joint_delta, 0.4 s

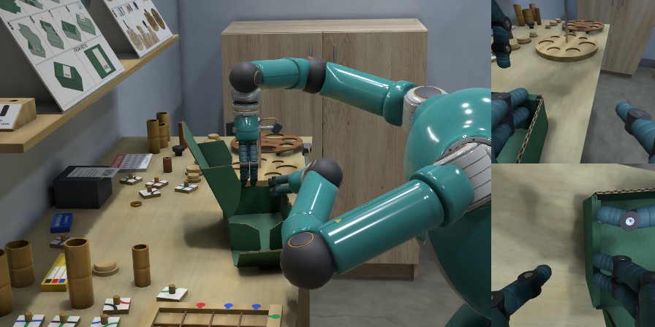R joints 121 67 -69 102 102 -95 -35, 516 -147 84, 1 5 -100, -17 98 5, 44, tips 0 -32 145, 12 28 145, -12 28 145. L joints 91 49 -60 135 -141 44 -53, 398 -128 67, 24 -89 -39, -97 -25 -4, 95, tips 0 56 146, 12 -56 146, -12 -57 146. Torso joints 313. Base. Camera 367 1558 635, 8 -95 -29, -100 -8 -3

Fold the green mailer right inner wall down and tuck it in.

R494490485501485498505512t500500500i500513505m500512504 L503500494486522488496497t500500499i500502500m500505500 T499 B500500500
